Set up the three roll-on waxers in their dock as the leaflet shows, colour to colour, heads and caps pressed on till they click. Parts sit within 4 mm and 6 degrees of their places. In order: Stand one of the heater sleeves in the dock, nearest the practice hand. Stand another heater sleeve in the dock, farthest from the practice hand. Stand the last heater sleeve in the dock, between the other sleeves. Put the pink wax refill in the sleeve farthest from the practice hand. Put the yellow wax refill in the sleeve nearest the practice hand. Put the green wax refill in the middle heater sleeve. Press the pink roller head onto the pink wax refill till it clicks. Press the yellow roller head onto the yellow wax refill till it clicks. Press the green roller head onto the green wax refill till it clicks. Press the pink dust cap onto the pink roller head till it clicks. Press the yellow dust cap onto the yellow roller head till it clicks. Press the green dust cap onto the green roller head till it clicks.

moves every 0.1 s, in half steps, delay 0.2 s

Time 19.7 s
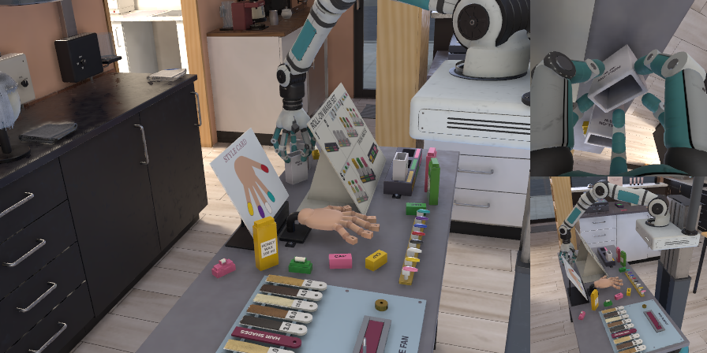C523 R515659655500600500440500580060t500462646i540487647m523531647r478531646l462488647e558524596

Rt500505500m497496500r503496500
Rt500505500m497496500r503496500
Rt500505500m497496500r503496500l501500500
Rt500505500m497496500r503496500
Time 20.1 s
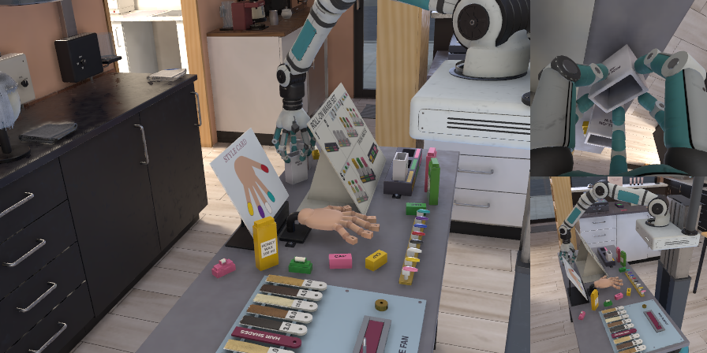C523 R515659655500600500440500580047t500469646i540486647m519526647r481526646l461488647e558524596

Rt500505500m497496500r503496500
Rt500500501m497496500r503496500
Rt500499500m499498500r500499500
Rt500507497i491503498m495493496r505493496l509503497
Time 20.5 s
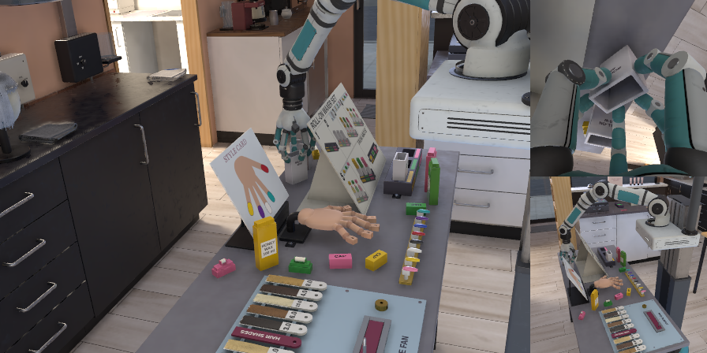C523 R515659655500600500440500580039t500473647i540486647m516522647r484523647l461488647e558524596

Rt500514493i483506494m491487492r509487492l518505494
R502496496t500518491i477508491m487482488r513482488l524507490
R502484496i478507492r511483490l522506491
R500466497m490483490
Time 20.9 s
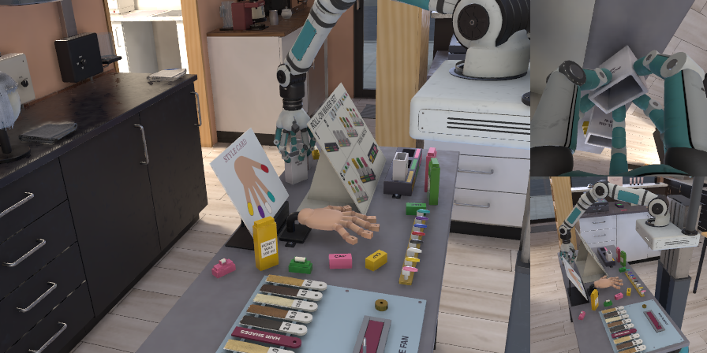C523 R515659655500600500440500580034t500474646i538488646m514521646r486521645l463489646e558524596

R500434500503500505500i479505492r509484491
R500406503510500508500r508484491
R500384510520500515500
R502376513529498521500
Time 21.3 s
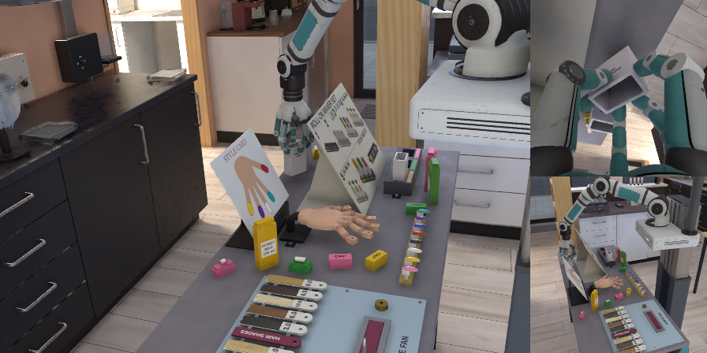C523 R514646656497600504441495580034t500474646i538488646m513520645r487521645l464489646e560512593

R514374520536500524500m492482490r508483491
R527378525539500524500
R549388524538500522500
R569396518534502517500
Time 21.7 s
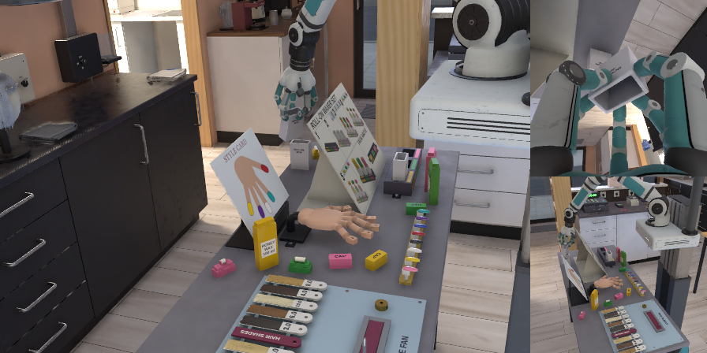C523 R517619661480594529444465575034t500474646i538488646m513520645r487520645l464489646e570488583

R586404511527502508500i478504492m493482490r507483491
R595412507519498499500
R604426505514486485500
R609438506512472472500m493483491r506483492l522504492
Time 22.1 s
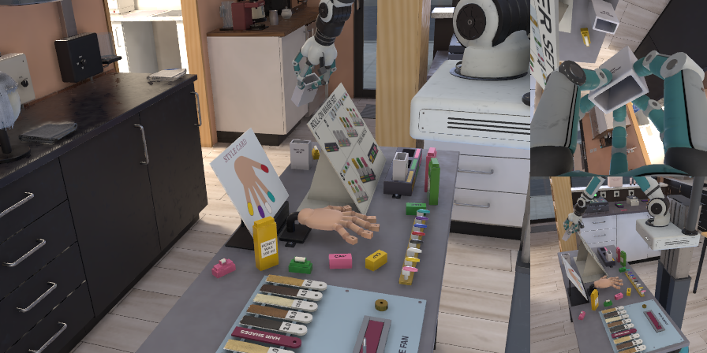C523 R534598664474584548447446565033t500474646i538487646m514520645r487520645l464489646e584472572

R608460505512464465500
R606486504514462464500
R602524506509462464500
R598558511503464466500
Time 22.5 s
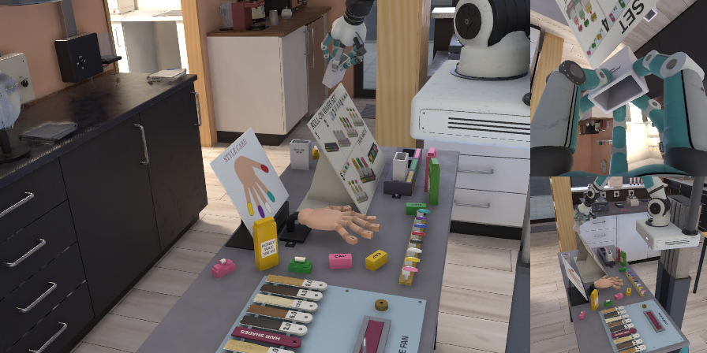C523 R557589665481584551422456544033t500474646i538487646m514520645r487520645l464489646e594466565

R594580515492476471500
R588590517479488478500m494483491r505483492l523505491
R583594517466496483500
R580596517458500485500
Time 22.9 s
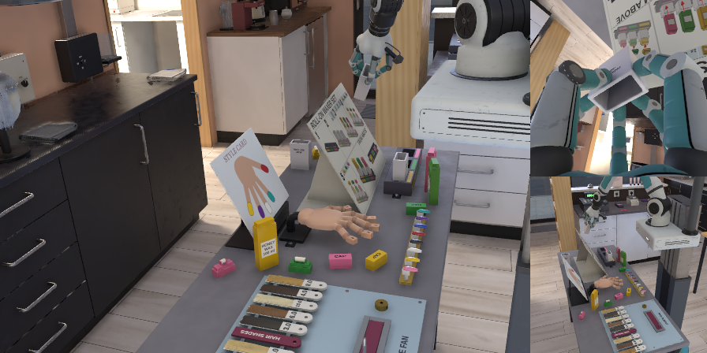C523 R577606668490590543407476529033t500474646i538487646m514520645r487520645l464488646e597472577

R578596516458502488500
R576596515460502492500
R574592514467500494500m495483492r504483492
R567584512476500497500
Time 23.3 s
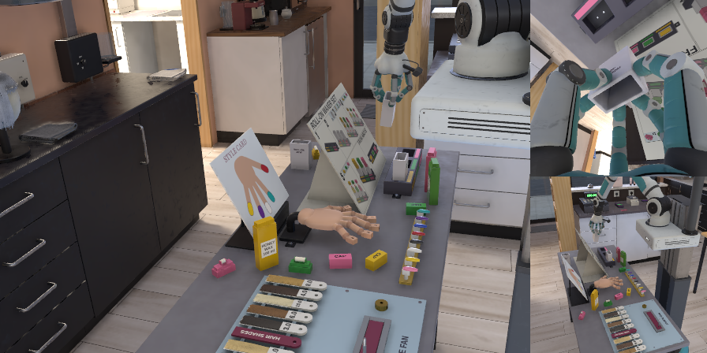C523 R594628671498599512406494534033t500474646i538487646m514520645r486520645l464488646e602490596

R552566508486500498500
R535544505
R517520500
hold
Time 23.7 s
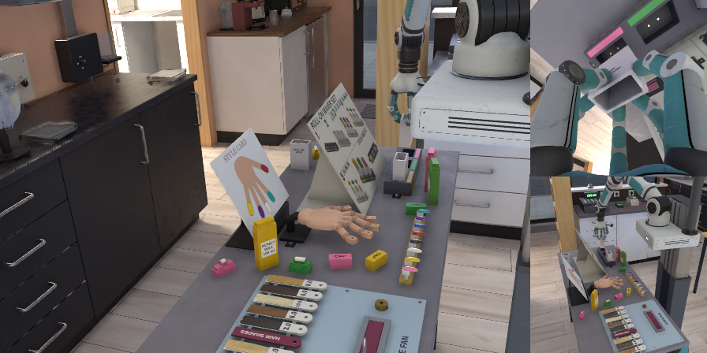C523 R606643674500600499406500534034t500474646i538487646m514520645r486520645l464488646e607505606

Ri477504492m496483492r503484493
hold
R500498500
R498504501500502497500
R497512500500504497500
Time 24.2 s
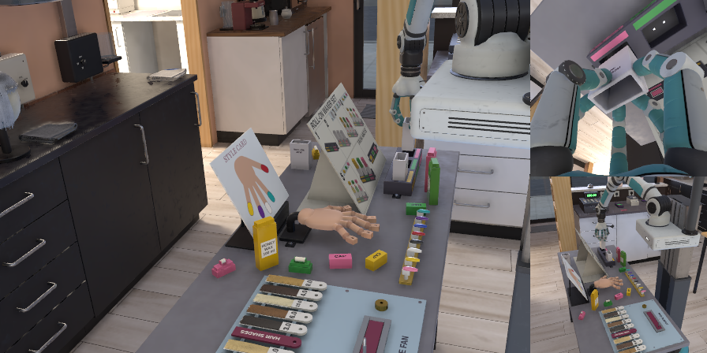C523 R606644674500600500406500534034t500474646i538487646m514520645r486520645l464488646e607505606

R499516498500502497500
R500518497
R500520497t500518491i477505491m497484492r502484493
R500520497
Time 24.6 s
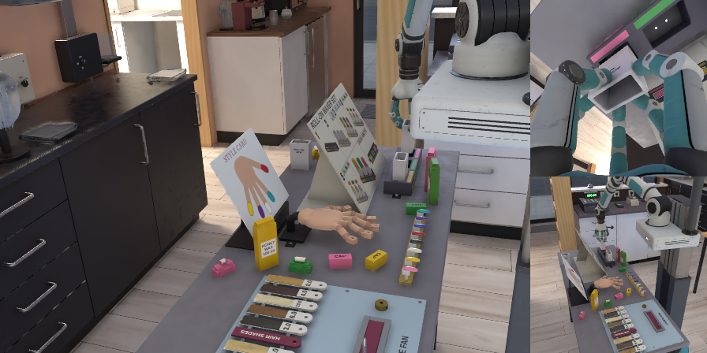C523 R606647674502600500407502536034t500474646i538487646m514519645r486520645l464488646e606508607

R500524497
R499528498m497484493r501484493l524504491
R499526498
R500520497
